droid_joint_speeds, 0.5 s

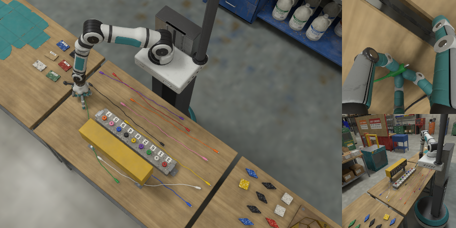R joints 48 67 97 14 10 140, 409 -374 8, 10 -5 -99, -92 38 -11, 12, tips 0 -14 132, 89 -29 146, 8 12 132, -8 11 132, -91 -30 145. Torso joints 910. Base. Camera 937 642 1965, -37 -22 -90, -61 79 6

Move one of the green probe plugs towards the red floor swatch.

[0.00, 0.00, 0.00, 0.00, 0.00, 0.00, 0.91, 0.000, -0.012, 0.006, 0.000, 0.000, 0.000, 0.003, 0.012, 0.006, -0.001, 0.012, 0.006, -0.005, 0.000, -0.001, 0.000, 0.000, 0.000, 0.000]
